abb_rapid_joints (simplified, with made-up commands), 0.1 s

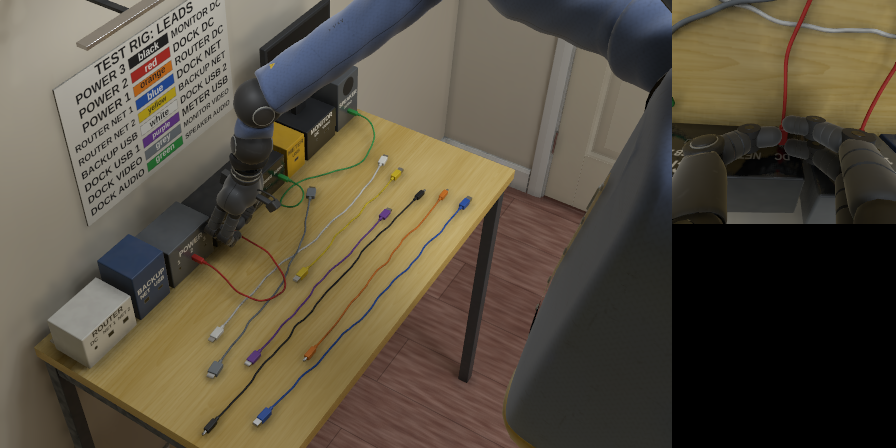R joints 83 28 -122 77 -44 -8 49, 905 -213 42, 24 4 -97, -2 100 3, 1, tips 0 -14 159, 15 7 161, -15 12 161. Torso joints 922. Base. Camera -13 810 1370, 39 -61 -69, -84 -55 0
MoveAbsJ [82.8,28.0,-122.1,76.6,-43.7,-8.1,49.2], v10, fine, tool0;
g_MoveTo 1.4;
Set_thumb [0.0,-14.3,158.6];
Set_index [15.2,7.4,161.1];
Set_middle [-15.2,11.8,161.1];
Set_torso [922.3];
Set_base [0.0,0.0,0.0];

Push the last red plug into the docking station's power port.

MoveAbsJ [82.7,29.2,-122.5,78.9,-40.1,-12.7,49.0], v100, fine, tool0;
g_MoveTo 0.0;
Set_thumb [0.0,-7.5,154.8];
Set_index [15.2,0.5,157.1];
Set_middle [-15.2,4.8,157.7];
Set_base [0.1,0.0,0.0];
